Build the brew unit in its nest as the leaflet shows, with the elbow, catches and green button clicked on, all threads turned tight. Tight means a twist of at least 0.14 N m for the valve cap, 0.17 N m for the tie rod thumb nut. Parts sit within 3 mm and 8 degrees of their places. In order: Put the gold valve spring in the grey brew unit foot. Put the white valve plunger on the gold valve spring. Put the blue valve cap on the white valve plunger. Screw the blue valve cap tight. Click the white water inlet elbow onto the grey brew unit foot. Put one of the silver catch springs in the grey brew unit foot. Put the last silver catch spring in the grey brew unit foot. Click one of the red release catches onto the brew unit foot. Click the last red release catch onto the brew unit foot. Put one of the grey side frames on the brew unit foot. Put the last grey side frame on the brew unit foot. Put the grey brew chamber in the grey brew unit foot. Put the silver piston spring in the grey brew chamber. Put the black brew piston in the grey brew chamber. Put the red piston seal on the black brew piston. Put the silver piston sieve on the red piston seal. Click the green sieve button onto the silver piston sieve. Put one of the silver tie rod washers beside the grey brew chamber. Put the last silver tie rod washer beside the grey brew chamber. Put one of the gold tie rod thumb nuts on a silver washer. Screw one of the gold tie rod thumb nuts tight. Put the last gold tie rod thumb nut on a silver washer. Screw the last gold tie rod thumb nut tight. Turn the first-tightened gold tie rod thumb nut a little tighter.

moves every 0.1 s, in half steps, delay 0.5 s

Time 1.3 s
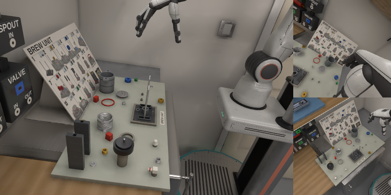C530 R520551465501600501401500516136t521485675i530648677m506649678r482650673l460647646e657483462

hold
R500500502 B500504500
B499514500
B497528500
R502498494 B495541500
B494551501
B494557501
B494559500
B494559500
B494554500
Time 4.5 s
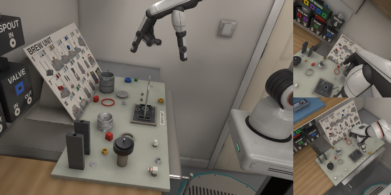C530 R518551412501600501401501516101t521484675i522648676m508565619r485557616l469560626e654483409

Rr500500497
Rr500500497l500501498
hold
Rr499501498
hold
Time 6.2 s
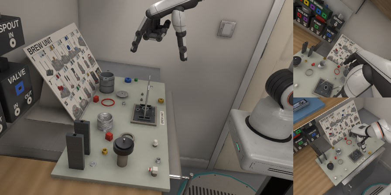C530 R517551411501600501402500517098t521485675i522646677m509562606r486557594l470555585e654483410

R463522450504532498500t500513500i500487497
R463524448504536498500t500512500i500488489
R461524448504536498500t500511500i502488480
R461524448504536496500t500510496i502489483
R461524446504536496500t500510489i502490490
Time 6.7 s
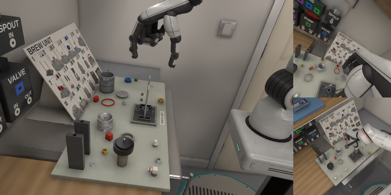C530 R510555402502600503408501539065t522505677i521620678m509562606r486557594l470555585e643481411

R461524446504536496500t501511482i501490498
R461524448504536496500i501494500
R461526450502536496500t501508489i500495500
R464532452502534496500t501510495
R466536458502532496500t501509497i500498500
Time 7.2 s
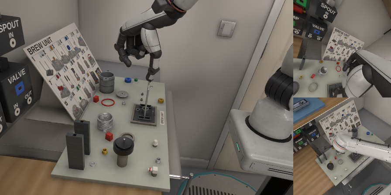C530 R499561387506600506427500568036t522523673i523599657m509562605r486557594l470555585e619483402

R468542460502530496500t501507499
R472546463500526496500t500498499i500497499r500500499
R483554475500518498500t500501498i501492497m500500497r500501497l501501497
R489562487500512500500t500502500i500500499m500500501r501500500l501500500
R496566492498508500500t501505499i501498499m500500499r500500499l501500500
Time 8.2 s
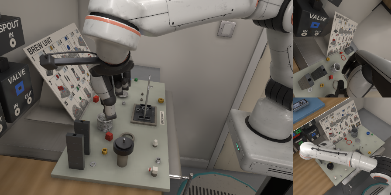C530 R484586366514599504470500595012t524542654i525589656m509562605r486557593l470556584e581507380

R502548502
R504542502
R504534502
R502524502
R502520502
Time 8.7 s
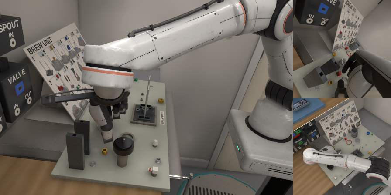C530 R484603365514599504471500596013t524542655i525591656m509562605r486557594l470555585e578511378

R502518502500502500500
hold
R502500502
hold
hold
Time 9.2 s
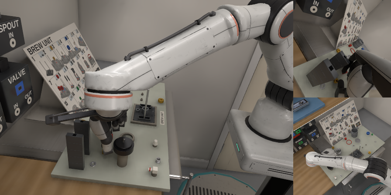C530 R484613366514599504470500596013t524542655i525591656m509562605r486557594l470555585e576513378

hold
hold
hold
R504496502
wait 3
R506506498500498502500
R508514494
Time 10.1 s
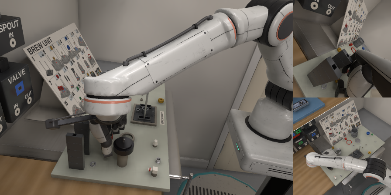C530 R484614366514599504471500596013t524542655i525591656m509562605r486557594l470555585e576514377

R508518494
R504516498
R502508500
R502500502
R502498502
R502498502
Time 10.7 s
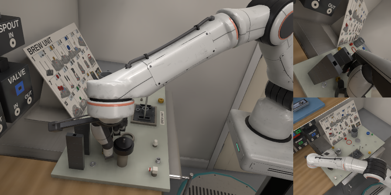C530 R485616365513599504470500596013t524542655i525591656m509562605r486557594l470555585e576514377

hold
R502500502
R502504502
R502506502
R502504502
R502504502
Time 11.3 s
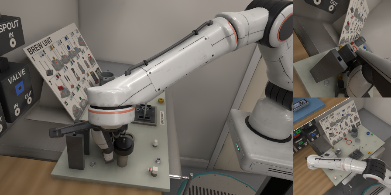C530 R485618364514599505470500596013t524542655i525591656m509562605r486557594l470555585e576515376

R502504502
R502498502i500500501
hold
hold
hold
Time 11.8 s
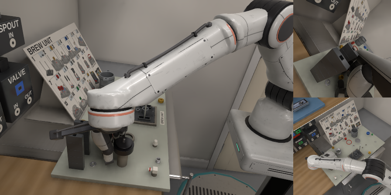C530 R485620364513599505470500596013t524542655i525591656m509562605r486557594l470555585e576515376

hold
hold
R502494498500500502500i499501501
R500490496
R500488496
R500488496
Ri500500499
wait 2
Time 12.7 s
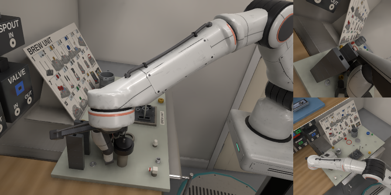C530 R485619364513599505470499596013t524542655i524591657m509562605r486557594l470555585e576515376

hold
hold
R500496502
R500494502
hold
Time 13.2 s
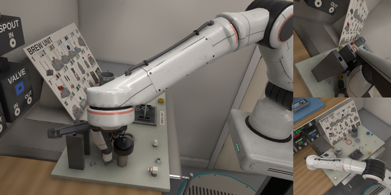C530 R484618363513599505470499596013t524542655i524591656m509562605r486557594l470555585e576515376

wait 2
Rt500505499i500495500
hold
Rt500504500
Rt500502500i500495500
Rt500502500i500495500
Rt500502500i501495500
Rt500503500i501495500
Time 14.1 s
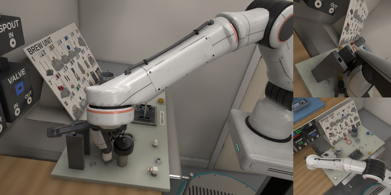C530 R484617363513599505470499596010t524544655i525589657m509562605r486557594l470555585e576515376

Rt500503500i501495500
Rt500504500i500495500
Rt500499500i500498500
Rt500500499i500498498m500500499r500500499l500500499
Rt501501499i501497498m500500496r500500496l501500496
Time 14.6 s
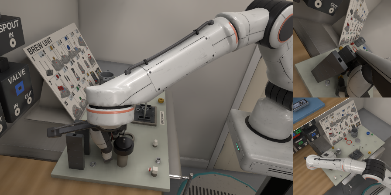C530 R484617363513599505470499596003t524548655i526583657m509561605r486557594l470555585e576515376

R502488502t501504499i501496498m500500495
R502466502m500500495r500500496l501501496
R502440502t499501501i499500501m500500504r500500503l500500503
R502452502t499503501i499499502
R502480502502500500500t500504501
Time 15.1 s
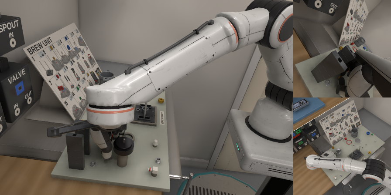C530 R484617363513599505470499596000t524550654i526578656m509561605r486557594l470556584e576515376

Rt500505500
Rt501500500
Rt500502499i501496498m500501499r500500498l500500499
R502492502t500501499i500497498m500500498l500500498
R502478502t500497499i500503499l500500499
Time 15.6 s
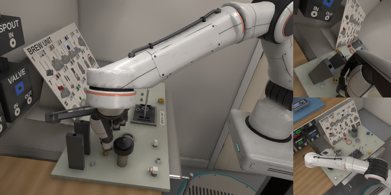C530 R484608363512599505470499596000t524555654i526575657m509561605r486557593l470555584e578512377

R502464502t500490501i499512500m499500501r500500501l501500501
R502462502t500486502i498516500
R502472502t500489500
R502486502m500500501l500500501
hold
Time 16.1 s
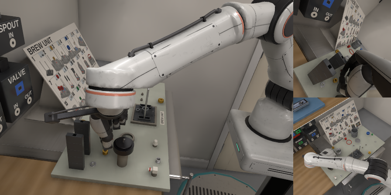C530 R484606363513599505471498596000t524556654i526575656m509561604r486557592l469556583e578512377

hold
hold
hold
hold
hold
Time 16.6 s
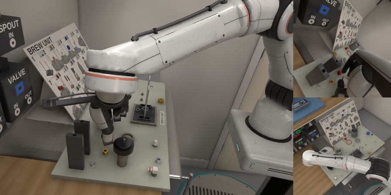C530 R484601363513599505470499596013t524542654i525591657m509562605r486557594l470555585e579510378

R502502500
R504510500
R504528500
R506544500
R504542500498500500500
R502526500
R502510502
hold
R502498502
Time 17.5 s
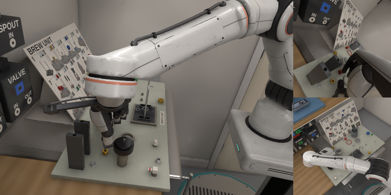C530 R484605363513599505470498596013t524542654i525591657m509562605r486557594l470555585e578512377

hold
hold
hold
R502512502
R504524502500502500500
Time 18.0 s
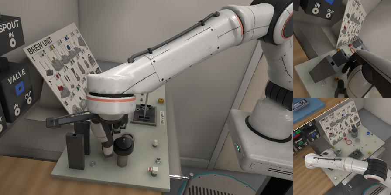C530 R485611363513599505470499596013t524542654i525591657m509562605r486557594l470555585e578513376

R504528502
R502522502500500500500
R502510502
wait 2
Rt500504500i500497500
Rt500506500i500495500
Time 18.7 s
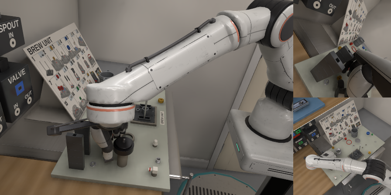C530 R485617363513599505471499596013t524542654i525591657m509562605r486557594l470555585e576515376

hold
Ri501495500
Ri501495500
Rt500502500i501495500
Rt500502500i500494499
Rt500503500i500494499
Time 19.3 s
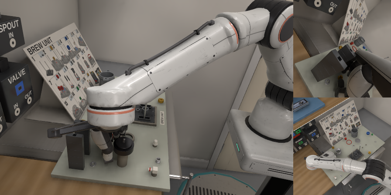C530 R485617363513599505471499596007t524546654i525588657m509561605r486557594l470555585e576515376

Rt500504500i500495500
Rt500504500i500499500
Rt500504500i500501500
Rt500504500
Rt500504500
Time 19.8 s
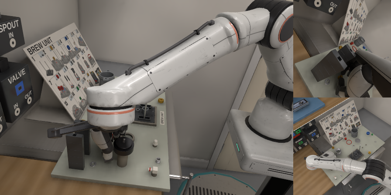C530 R485617363513599505471499596000t524549654i526581657m509561605r486557594l470555585e576515376

Rt500504500
Rt500499500i500499500
Rt500501499i500496499m500500498r500500498l500500498
R502496502t500502499i500495498m500499495r500500496l501500496
R502480502r500500496l501501496
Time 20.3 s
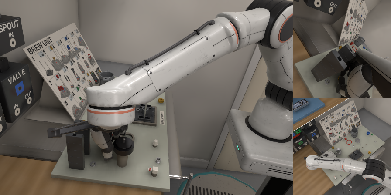C530 R485617363513599505471499596000t525555654i526580657m509562605r486557594l470555585e576515376

R502456500i500497499m500500495r500500496l501501496
R502426500i500498499m500500495r500500496l501501496
R502442502t500502499r500500496
Ri500498499m500500496r500501496l500501497
R502502502m500500496r499501497l500501497
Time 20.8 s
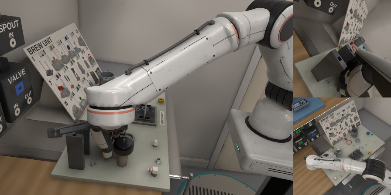C530 R485617363513599505471499596000t525558654i526576656m509561602r486557591l470556582e576514376

Rm500501496r499501497
Rt500501500i500499500m500502499r499502499
R502492502t501500500i500499500m500501501l500500501
R502478502t500495500i499504500m500500503r500500502l501499502
R502466502t500488502i499511500m500499507r500497505l501497504
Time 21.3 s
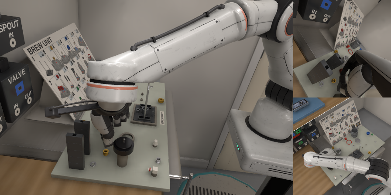C530 R485606363513599505471499596000t524558654i526576656m509561595r487557585l470557577e579511377

R502464502t499486501i498514500r500499509l501498507
R502470502t500489500r500500507l500499506
R502484502m500500503r500501505
Rm500500503l500500502
Rm500500503
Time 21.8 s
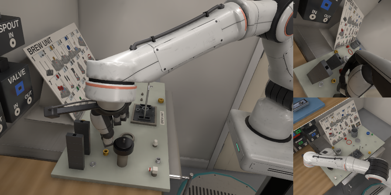C530 R485603363513599505471499596000t525555654i526578656m509562595r486558584l470557577e579510377

Rm499500503r500500501
Rm499500503
hold
Rm500501501
hold
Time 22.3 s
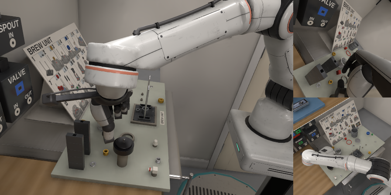C530 R485598363513599505471499596013t524542654i524591656m509561602r486557593l469555584e580510378

hold
R502504502
R504516500
R504538500
R504554500
R504550500
R504532500
R502514502
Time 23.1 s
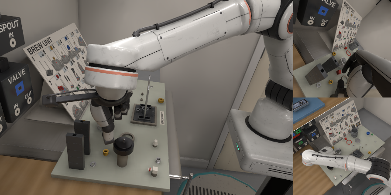C530 R485600363513599505471499596013t524542654i524591656m509562605r486557594l469555584e580510378

hold
hold
hold
hold
R502510500
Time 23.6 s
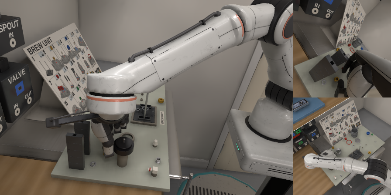C530 R485611362513599505471499596013t525542654i524591656m509562605r486557594l469555584e578513376

R502524500
R504528500
R504522502
R502510502
hold
hold
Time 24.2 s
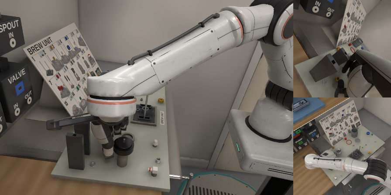C530 R485614362513599505471499596013t525542654i524591656m509562605r486557594l469555584e577514376

hold
Rt500505500i501495500
hold
Ri501495500
Rt500502500i500495500
Ri500495500
Rt500502500i500495500
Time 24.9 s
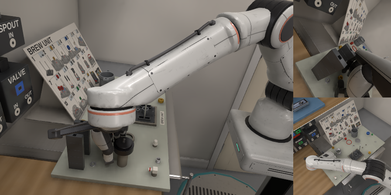C530 R485617362513599505471499596013t525542654i524591656m509562605r486557594l469555584e576515375

Rt500503501i501495500
Rt500504501i501495500
Rt500504500i501495500
Rt500500499i500498500
Rt500501498i500498498m500500499r500500499
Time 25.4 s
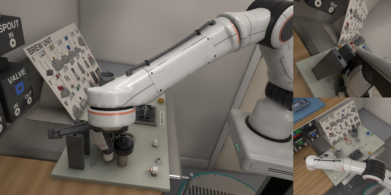C530 R485617362513599505471499596004t525548654i525584657m509562605r486557594l469555584e576515375

Rt500503499i500496498m500500495r500500496l501501496
Rt500504499
Rt500504501i500497501m500500502r500500501l501500501
Rt500503501
Rt500503501
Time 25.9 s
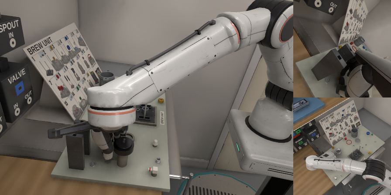C530 R485617362513599505471499596000t525551654i527578657m509562605r486557594l469555584e576515375

R502488502t500504500i500501500l500500501
R502468502t500501499i500497499
R502438502t500503498i501495498m500500496r500500496l500501497
R502408502l501501496
R503398518m500500495r500500496
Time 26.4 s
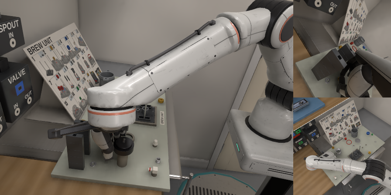C530 R485617362513599505471499596000t525556655i527575657m509561605r486557593l470555584e576515375

R504410550m500500495r500500496l501501497
R506448584r500500496l500501497
R507502604m500500496r500501496l500501497
R507538612t500502499i500498499m500500496r500501497l500501497
R508548618m500501498r499502498l500500499
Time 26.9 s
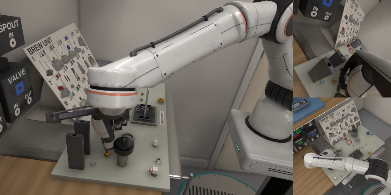C530 R485602363512599504471499596000t524557654i527574657m509562601r486557590l470556581e580509378

R510548614t500501499m500501500r499501500
R509550612i500499499m500500502l501499501
R507550596r500500501
R506552578
R505548552
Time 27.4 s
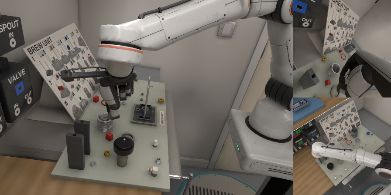C530 R486598387513599504471500596000t524556654i527574657m509562595r486558585l470558576e585500391

R505538524l500500501
R504526508
R502510502
hold
hold
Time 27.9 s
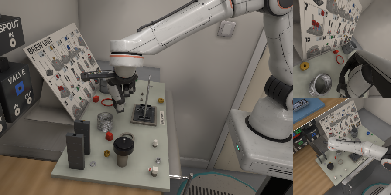C530 R488612413514599504471500596000t524556654i527574657m509562596r486559585l470557577e584500399

R502482500m500500501
R502464502t500498500i500503500m500500503r500500502l501499502
R500446502t500491501i499511500m500500506r500498504l501498504
R502442502t500487501i498516500m500500507r500497505l501499506
R502450502t500488500i498514500m500500506r500498505
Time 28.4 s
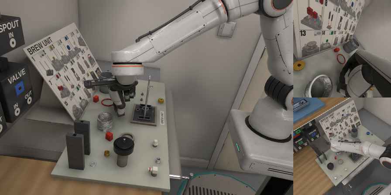C530 R488617415513599505471499596000t524556654i527574657m509562596r486559586l469557578e583501398

R502466502r500500503
R502482502r500501502
R502494500r500501502
hold
Rt500501500
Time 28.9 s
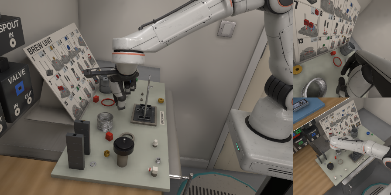C530 R488605415513599505471499596007t524546655i525587657m509562603r486556590l470555583e587497399

hold
hold
hold
R502480502
R502460496
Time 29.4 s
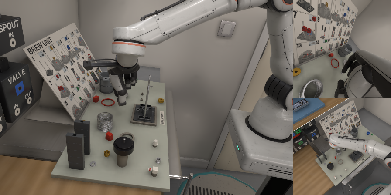C530 R488602415513599505471499596014t524542654i524592657m509562605r486557594l470556584e588497399

R501440470498500500500
R501436440498500498500
R498440412498500496500
R497456396496500496500
R497464390494500496500
R499464388494500496500
R499468390494502496500
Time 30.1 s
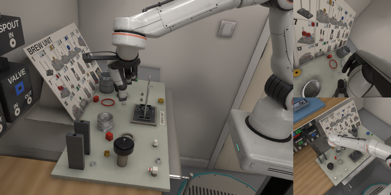C530 R488593410513599504471500596013t524542654i524592657m509562605r486557594l470556584e590495398

R499480390494502496500
R499520404496500496500
R500562426496500496500
R500592462
R501602488
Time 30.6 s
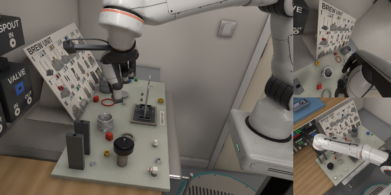C530 R487581381516599501472504596013t524542654i524592657m509562605r486557594l470556584e586501387

R504594502
R504576502
R502554502
R502534502
R502516504
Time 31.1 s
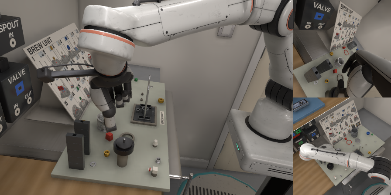C530 R486594361518598499473506596013t524542654i524592657m509562605r486557594l470556584e579510379

hold
hold
hold
hold
R502512500
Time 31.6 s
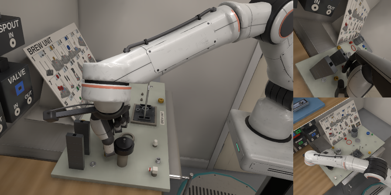C530 R486611361518598498473507596013t524542654i524592657m509562605r486557594l470556584e577513378

R502528500
R502534500
R502526502
R502512502
hold
R502498502498500500500
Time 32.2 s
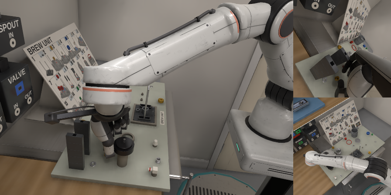C530 R486613361518598498473507596013t524542654i524592657m509562605r486557594l470556584e576514377

hold
hold
hold
Rt500504500i500496500
hold
